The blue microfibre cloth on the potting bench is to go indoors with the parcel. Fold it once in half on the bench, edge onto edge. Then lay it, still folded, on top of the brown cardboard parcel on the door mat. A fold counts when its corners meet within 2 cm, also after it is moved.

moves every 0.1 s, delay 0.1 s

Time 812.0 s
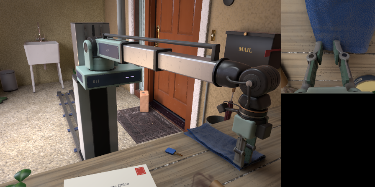C520 R571593369500600500587500549022e557537389

hold
hold
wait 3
R498490503
R496482509
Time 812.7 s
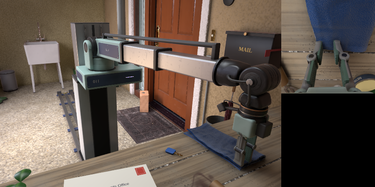C520 R571592369500600500587500548022e557536389

R490478521
R484482535
R477490548
R472495557
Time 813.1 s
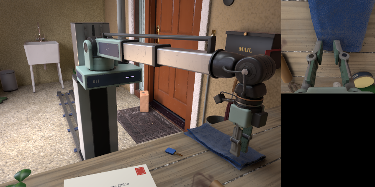C520 R569587374500600500587500548022e554531394

R470500562
R470501564
R470502563
R471501560
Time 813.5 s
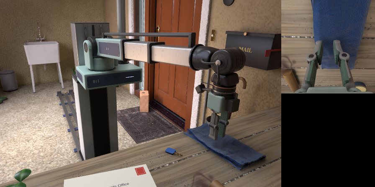C520 R559586393500600500587500549022e544530413

R475501550
R482501538
R489501523
hold
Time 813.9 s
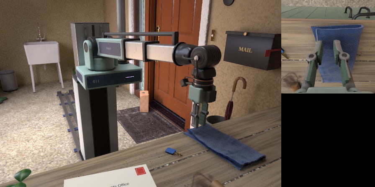C520 R550586410500600500587500548022e535531431

hold
hold
hold
R496503499500498500500
R491506499500497500500
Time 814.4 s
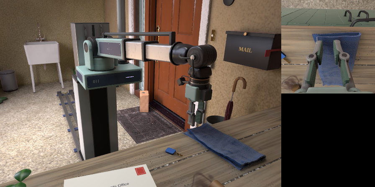C520 R549586413500600500587500548022e534531433

R491510499500497500500
R493512499
R496514498
R496515497
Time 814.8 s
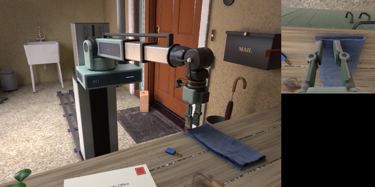C520 R546589413500600500586500551022e532533433

R495514497
R495513498
R497508499
R499504499500500500495
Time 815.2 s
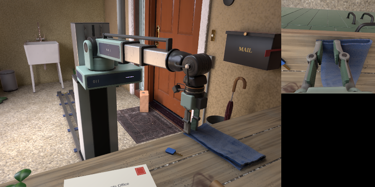C520 R545593412500600500586500551022e530537432

R501503500
R502503501500500501490
R503502501
R503502502
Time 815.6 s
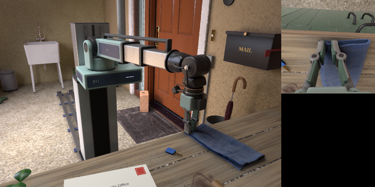C520 R545594412500600500586500551013e530537432

hold
R502502501500500500510
R502498500
R501495500
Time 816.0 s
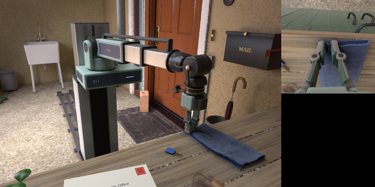C520 R545594412500600500586500551013e531537433

R501495500
hold
hold
hold
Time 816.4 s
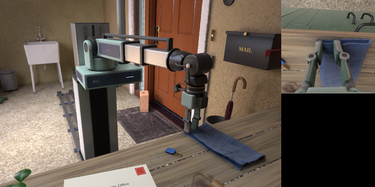C520 R546592412500600500586500551022e531536433

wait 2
R501490498500504500500
R502481495500509500500
R505475491500514500500
R508478488500517500503
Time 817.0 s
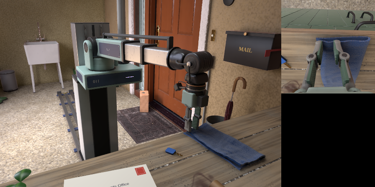C520 R546590412500600500588500548022e532534432

R512484484500520500500
R514491482500523500504
R515496480500524500500
R516498479500524500500
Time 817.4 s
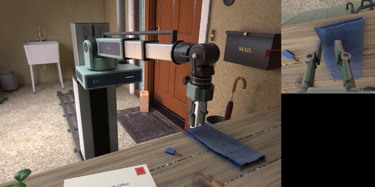C520 R549584407500600500596500528027e535529428

R516499479500524500500
R516499479500525499503
R516499479500525499500
R516499479500525500500
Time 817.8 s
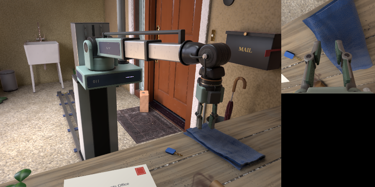C520 R555583401500600500600500501030e540528421

R516499478500524500500
R517500478500524500503
R516499478500524500500
R516499479500524500500
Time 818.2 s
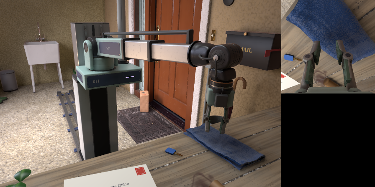C520 R560583394500600500596500473033e546528414

R516499479500525500500
R516499479500525500504
R516499479500525500500
R517499479500524500500
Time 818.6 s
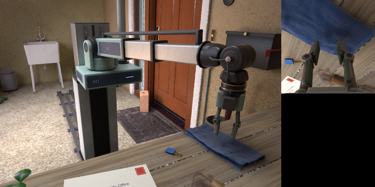C520 R566583387500600500585500447037e551527407

R517499479499524500500
R516499478499524500503
R515499479500523500500
R514499481500521500500
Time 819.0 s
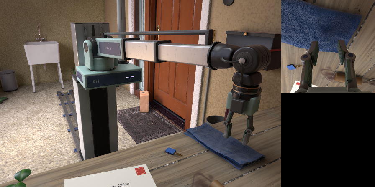C520 R571582380500600500567500426040e557527400

R510500487500515500500
hold
hold
hold
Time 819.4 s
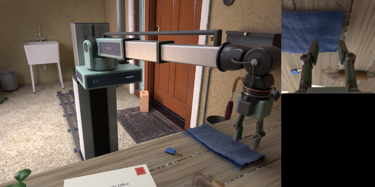C520 R575582375500600500552500414040e560527395

hold
R500510500
R500520499
R501528499
R501529499
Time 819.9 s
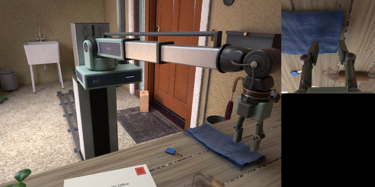C520 R575585375500600500551500414040e560529395

R501524500
R500520500
R500512500
hold
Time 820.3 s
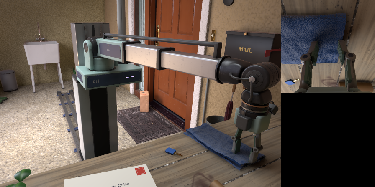C520 R575593375500600500551500414040e561537395

hold
R500503500500500500492
hold
hold
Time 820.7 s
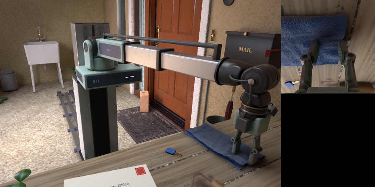C520 R575594375500600500552500414037e561537395

hold
R500503499500500500492
hold
hold
